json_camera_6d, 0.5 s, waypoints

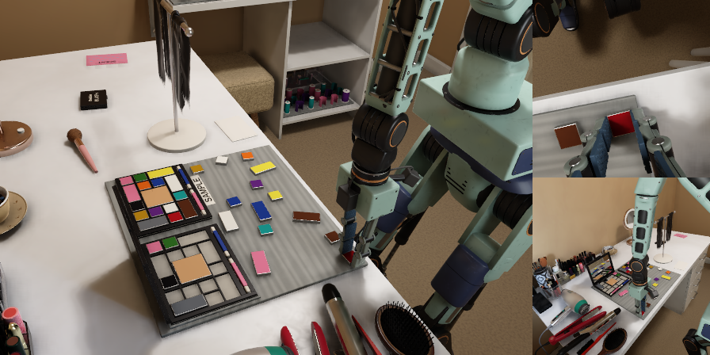R 165 139 981, -5 79 61, 49 55 -67, 27. Base. Camera 732, 5 -79 -61
{"arm": {"position": [0.165, 0.139, 0.981], "rotation": [0.872, -0.266, 0.412, 0.488, 0.554, -0.674], "gripper": 0.027}, "base": [0.000, 0.000, 0.000]}

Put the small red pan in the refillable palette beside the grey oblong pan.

{"arm": {"position": [0.118, 0.124, 0.944], "rotation": [0.878, -0.260, 0.403, 0.477, 0.556, -0.680], "gripper": 0.023}, "base": [0.000, 0.000, 0.000]}
